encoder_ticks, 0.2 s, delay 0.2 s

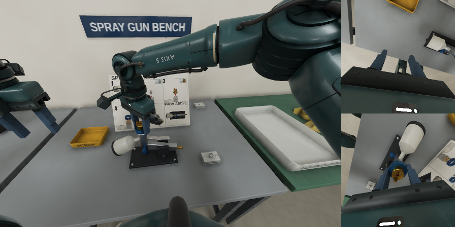R joints 122 -11 -112 74 -50 76 108, 407 124 175, -1 0 -100, 58 82 0, 44. L joints 151 81 -121 121 -67 110 -122, 311 360 244, 0 0 -100, 28 -96 0, 59. Torso joints 363. Base. Camera 117 5 456, 80 4 -60, 5 -100 0
3441,1928,777,2890,1481,2912,3279,44,3768,2969,669,3427,1289,3303,663,59,363,0,0,2048

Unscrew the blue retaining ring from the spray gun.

3423,1937,801,2893,1450,2929,3127,34,3769,2969,669,3428,1290,3303,664,59,363,0,0,2048
